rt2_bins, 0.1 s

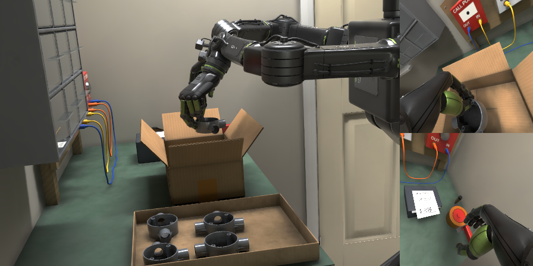R 520 -356 195, -1 1 -100, 70 -71 -1, 50, tips 15 14 124, 21 79 125, 4 79 125, -12 80 122, -28 82 109. L 556 -20 169, 1 1 -100, -89 -46 -1, 0, tips 15 -40 124, 25 -48 125, 7 -53 124, -10 -43 56, -22 -42 51. Base. Camera 559 1201 450, -1 -97 -24, -100 3 -8

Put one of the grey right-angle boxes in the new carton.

0 128 128 128 128 128 128 122 128 128 128 128 128 128 128 128 128 128 128 128 128 128 128 129 127 114 128 128 128 255 128 128 128 128 128 128 128 128 128 128 128 128 128 128 128 128 128 128
